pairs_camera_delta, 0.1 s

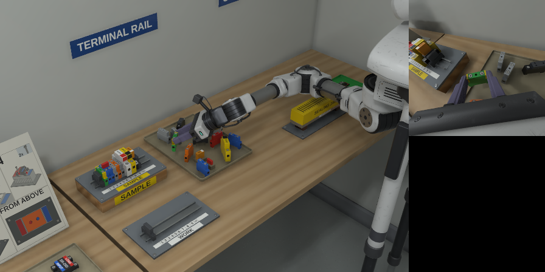R -87 0 1793, -81 38 44, 18 -56 81, 41. Base. Camera 1975, 0 -82 -57

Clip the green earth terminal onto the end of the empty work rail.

position x=-5 y=+11 z=-54 rotation rx=+0.0 ry=-5.7 rz=-4.0 grip=-10 | base forward=+0 left=+0 turn_left=+0.0
